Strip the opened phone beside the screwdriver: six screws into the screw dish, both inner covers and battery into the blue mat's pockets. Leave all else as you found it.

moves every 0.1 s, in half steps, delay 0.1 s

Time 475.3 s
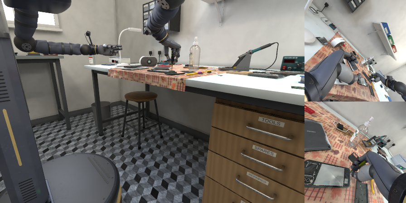C517 R526508473511599513586484549004t515537624i524555626m506555625r490543556l478542551e511455374 L442486520585500447447500415035t515478624i524428625m506428625r490460566l478461559e330483471

Rt502510497i498492497m500497498
Rt502513496i498491497m500495498
Rt502515495i497490497
R500504500i497490496m500495498
Rt502513495i497491496
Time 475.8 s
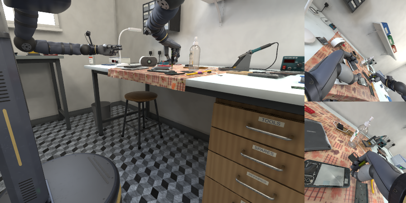C517 R526508473511598513586484549003t515537624i524555626m506555625r490543556l478542551e511455374 L442486520585500447447500415035t515478624i524428625m506428625r490460566l478461559e330483471

Rt502511496m500496498
Rt502510497i498492497m500497498
Rt502512496m500496498
Rt502514495i498490496m500495498
Rt502515495
R501506498
R503510499
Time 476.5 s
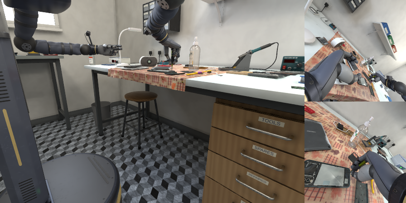C517 R526508473511598513586484549003t515537624i524556625m507555625r490543556l478542551e511455374 L442486520585500447447500415035t515478624i524428625m506428625r490460566l478461559e330483471

R503514499t502514495
hold
R501514498
hold
hold
hold
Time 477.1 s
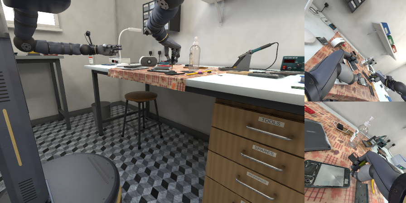C517 R526508473511598514585483549003t515537624i524555625m507555625r490543556l478542551e511456374 L442486520585500447447500415035t515478624i524428625m506428625r490460566l478461559e330483471

hold
hold
hold
hold
hold
hold
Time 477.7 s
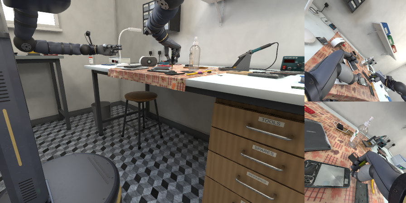C517 R526508473511598514585483549003t515537624i524555625m507555625r490543556l478542551e511456374 L442486520585500447447500415035t515478624i524428625m506428625r490460566l478461559e330483471

hold
hold
hold
hold
hold
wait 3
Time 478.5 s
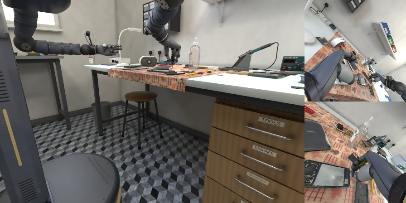C517 R526508473511598514585483549003t515537624i524555625m507555625r490543556l478542551e511456374 L442486520585500447447500415035t515478624i524428625m506428625r490460566l478461559e330483471

hold
hold
hold
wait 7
R502508501
R502502504
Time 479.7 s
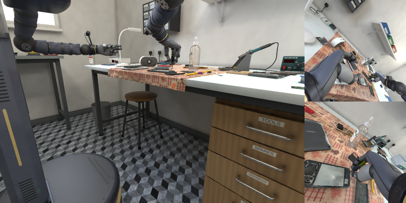C517 R526508473511598514585483549003t515537624i524555625m507555625r490543556l478542551e511456374 L442486520585500447447500415035t515478624i524428625m506428625r490460566l478461559e330483471

R502500504
R502500501t502514496i498491497m499495498
hold
Rt502511496i498492497m499496498
Rt502507498i499493498m500498499
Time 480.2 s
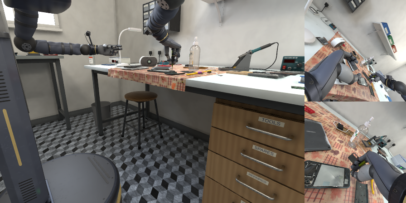C517 R526508474511599513586484549003t515537624i524556626m506555625r490543556l478542551e511455375 L442486520585500447447500415035t515478624i524428625m506428625r490460566l478461559e330483471

Rt502506498i499494498
Rm500499499
Rt501505498i498495498r500500501
Rl501500501
Rt501507498
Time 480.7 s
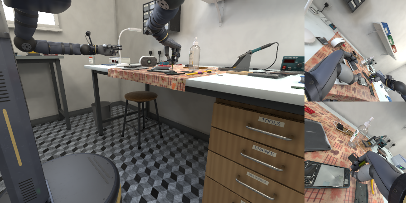C517 R526508474511599513586484549004t515536624i524556626m506555625r490543556l478542551e511455375 L442486520585500447447500415035t515478624i524428625m506428625r490460566l478461559e330483471

Rt501511497i499493497m500497499
Rt502514495i498491496m500495498r499500499
Rt502515495i498490496l500500499
hold
hold
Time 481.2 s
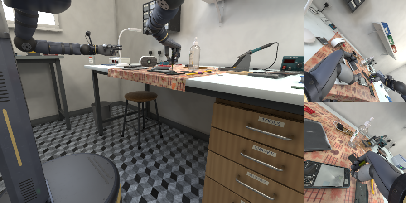C517 R526508474511599513586484549003t515537624i524555625m506555625r490543556l478542551e511455375 L442486520585500447447500415035t515478624i524428625m506428625r490460566l478461559e330483471

R500500500
R498500499
hold
Rt502513496
hold
Rt501512496i498491497
Rt501511496i498492497m500496498
Rt501509497
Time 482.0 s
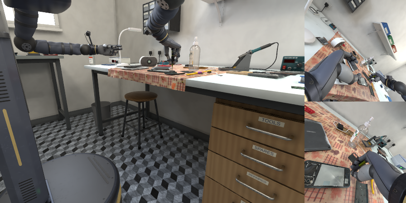C517 R526508473511599513586484549003t515537624i525555625m506555625r489543556l478542551e511456374 L442486520585500447447500415035t515478624i524428625m506428625r490460566l478461559e330483471

Rt501508498i498493498m500497499
Rt501507498i498494498
hold
Rt501506498m500498499
Rt501505498i498495498
Rt501504498m501499499r500500501l500500501
hold
Rt501509498i498493498m500497499
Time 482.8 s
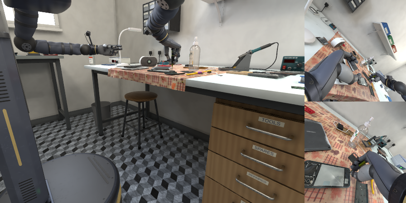C517 R526508473511599513586484549004t515536624i524555626m506555625r490543556l478542551e511456374 L442486520585500447447500415035t515478624i524428625m506428625r490460566l478461559e330483471

Rt502515496i498491497m500495498
Rt502518494i497489496m499493497r500500499
Rt502515495i498490496m500494497l501500499
Rt501510496i498492496m500496498
R501504498t501507498i498493497m500498499r500501499
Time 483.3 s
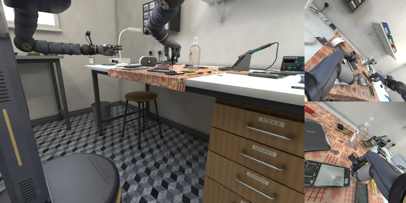C517 R526508473511599513586484549003t515537624i524555626m506555625r490543557l478542552e511456374 L442486520585500447447500415035t515478624i524428625m506428625r490460566l478461559e330483471

Rt501505498i498495498
R500504500t501507498i498494498
Rt501509497
Rt501511496i498492497m500497498
Rm500496498
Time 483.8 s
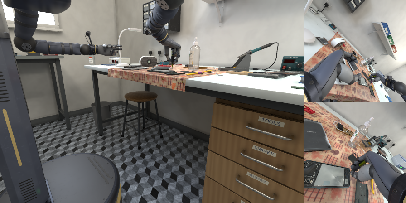C517 R526508473511598513586484549004t515537624i524555626m506555625r490543556l478542551e511456374 L442486520585500447447500415035t515478624i524428625m506428625r490460566l478461559e330483471

Rt501512496i498491497
Rt501514495i498490496m500495498
Rt501515495m500494498
hold
Rt502514495
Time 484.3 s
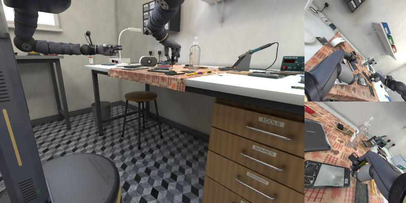C517 R526508473511598513586484549002t515537624i525554625m506555625r490543556l478542551e511456374 L442486520585500447447500415035t515478624i524428625m506428625r490460566l478461559e330483471

Rt502513496m500495498
Rt501511496i497492497m500496498
Rt501510497i497493497
R501510498500502500500t501509497m500497498e501498503
R501514498
R501514498t501510497m500497499
Rt502514496i498491497m500496499
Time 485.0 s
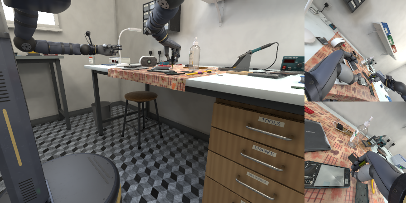C517 R526508473511598514586483548003t515537624i524555625m506555624r490543556l478542551e511455375 L442486520585500447447500415035t515478624i524428625m506428625r490460566l478461559e330483471

R501514498t502516495i498490496m500495498
hold
Rt501513496
Rt501511496i498492497m500496498
Rt501509497i498493498m500497499
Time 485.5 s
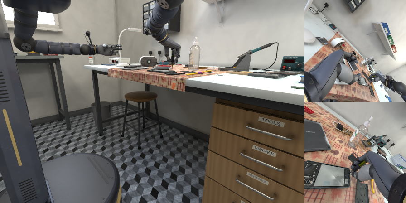C517 R526508473511598514586483548002t515537624i524554625m506554625r490543556l478542551e511455375 L441486520585500447447500415035t515478624i524428625m506428625r490460566l478461559e330483471

Rt501508497m500498499
hold
Ri498494497
Rt501510497i498493497
Rt501512497m500497499
Rt502515495i498491496m500495498
Rt502516494i498490496
Rt502514495
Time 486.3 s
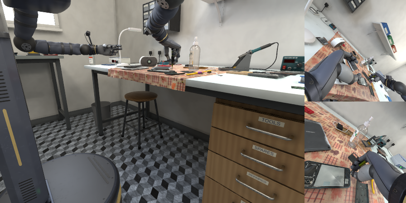C517 R526508473511598514586483548003t515537624i524554625m506555624r490543556l478542551e511455375 L441486520585500447447500415035t515478624i524428625m506428625r490460566l478461559e330483471

Rt501513496i497491497
hold
R501514498499498502500t501512496i497492497m500496498
R501516498499494502500t501511497i498492497m500496499
R501516498497488501500t501510497i498493497m500497499
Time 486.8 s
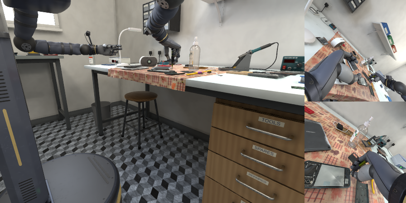C517 R526508473511598514586483549003t515537624i524554626m506555624r490543556l478542551e512455375 L441486520585500447447500415035t515478624i524428625m506428625r490460566l478461559e330483471

R502516497497482501500t501509497m500498499
R502516497499476502500t501508497m500498499
R502516497499470502500t501507498i498494498m500499500
R502516497499464502500t501510497i498493497m500498499
R502516497497462501500t501514495i498491496m500496498
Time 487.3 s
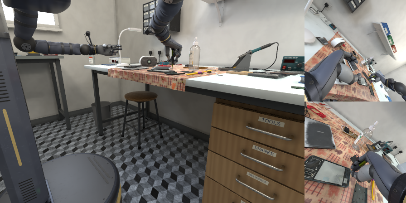C517 R526508473508598516575484564003t515536624i524555625m506555624r490543556l478542551e513452370 L441486520585500447447500415035t515478624i524428625m506428625r490460566l478461559e330483471

R502516497498462499500e515472481
R502516497500460500500t501515495i498490496m500495498e515470484
R505516496499460502500t502517494i497490496
R504516498499460502500i497489496m500494498
R502516497497460501500
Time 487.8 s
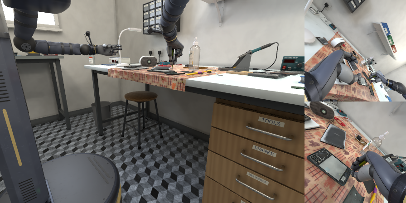C517 R526508473503598518547483587002t515537624i524554625m506554624r490543556l478542551e518444366 L442486519585500447447500415035t515478624i524428625m506428625r490460566l478461559e330483471

R502516497497460501500t501516494
R502516497499464502500t501515495i498489496m500495498
R504516498499468502500t501513495i498490496m500496498
R504516498497470501500t501511496i498491496e504482519
R504516498497470501500t501510497i497492497m500497499e494522506
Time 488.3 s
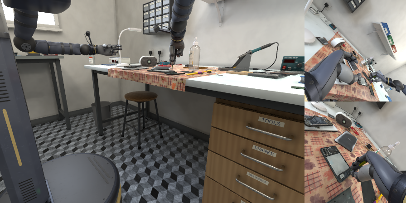C517 R527508473496598518514483598002t515537624i524554625m506554625r490543556l478542551e522431369 L442486519585500447447500415035t515478624i524428625m506428625r490460566l478461559e330483471

R504516498497468501500i498493497e487546499
R502516497498466499500t501513496i497492497e485550505
R502516497500462500500e486542515
R501516498500460500500t500511497
R503516499498460499500t501511497i499493498m500495498
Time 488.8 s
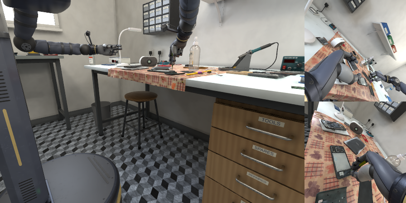C517 R527508473491598515483484597003t515537624i524555626m506555625r490543556l478542551e519439371 L441486519585500447447500415035t515478624i524428625m506428625r490460566l478461559e330483471

R503516499497462501500m500496498
R503516499497466501500t500509497i499494498
R500516500500472500500t499506498m500498499
R498514499500478500500t499504498i498495498m501499500
R499514497498484499500i499496498m501500500r500499501l500499501
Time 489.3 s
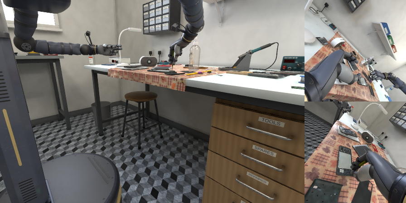C517 R528508473487598512453483587003t516537624i524555626m506554624r490543556l478542551e517443380 L442486520585500447447500415035t515478624i524428625m506428625r490460566l478461559e330483471

R500514500498488499500r500499502l500499502
Rt499508498i498494498m500498499
R499514497t499513496i497491497m500495498l501500500
Rt500518493i497489496m499493497r500500499
Rt500517494m499494497r500501498l500501499
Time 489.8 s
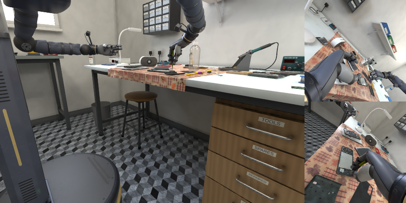C517 R528508473487598511446483583003t516537624i524556626m506554624r490542558l478541553e516443383 L442486520585500447447500415035t515478624i524428625m506428625r490460566l478461559e330483471

Rt499515495i498490497m500495498l500501499
Rt499513496i498491497m500496499
Rt500506498i499496498m500498499
Rt500500499i500501500m499500500r500499501l500499501
Rt500499500i500502500m500501500
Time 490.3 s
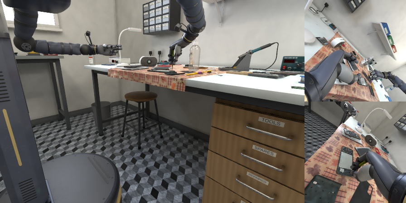C517 R528508473487598511446484583002t516537624i525555626m506554625r490543556l478542551e516443383 L442486520585500447447500415035t515478624i524428625m506428625r490460566l478461559e330483471

Rt500497500i499503500m500503500
Rt499497500i499504500m500505500
Rt500497500m500505500
Rt500498500i500503500m500504500
Rt499499500i500502499m501503500r500498503l500500502
